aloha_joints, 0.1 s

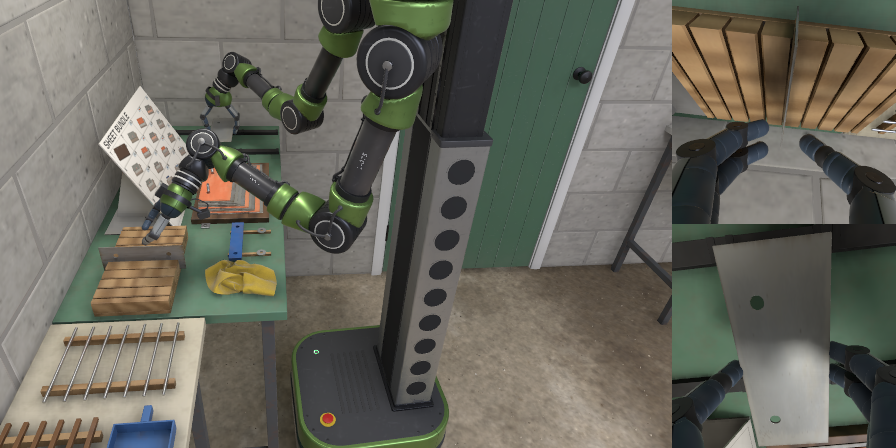R joints 57 23 85 31 -82 129, 436 -660 871, 0 0 -100, -100 6 0, 75, tips 0 -46 146, 12 46 147, -12 46 147. L joints -33 9 104 -52 -99 -61, 577 44 918, 61 -5 -79, 5 100 -3, 28, tips 0 23 146, 12 -22 147, -12 -22 147. Torso joints 622. Base. Camera 337 1022 1583, -16 -81 -56, -99 16 5
[-0.581, 0.152, 1.818, -0.906, -1.729, -1.057, 0.22, 0.000, 0.023, 0.146, 0.012, -0.022, 0.147, -0.012, -0.022, 0.147, 0.988, 0.393, 1.476, 0.542, -1.423, 2.255, 0.59, 0.000, -0.046, 0.146, 0.012, 0.046, 0.147, -0.012, 0.046, 0.147, 0.622, 0.000, 0.000, 0.000]

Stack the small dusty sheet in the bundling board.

[-0.581, 0.152, 1.818, -0.906, -1.729, -1.057, 0.23, 0.000, 0.024, 0.145, 0.012, -0.022, 0.147, -0.012, -0.022, 0.147, 0.910, 0.274, 1.690, 0.498, -1.476, 2.383, 0.47, 0.000, -0.040, 0.145, 0.012, 0.039, 0.147, -0.012, 0.042, 0.147, 0.622, 0.000, 0.000, 0.000]
